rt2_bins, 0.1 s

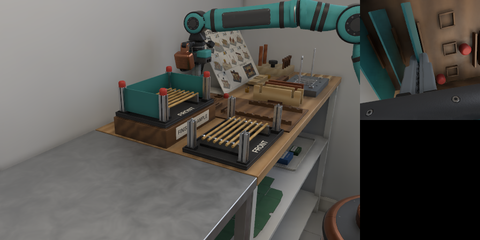R 796 308 97, 0 0 -100, -98 -21 0, 2. Base. Camera -117 1295 439, 67 -65 -36, -70 -71 -1

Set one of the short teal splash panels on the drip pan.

0 128 128 147 128 128 128 254 128 128 128
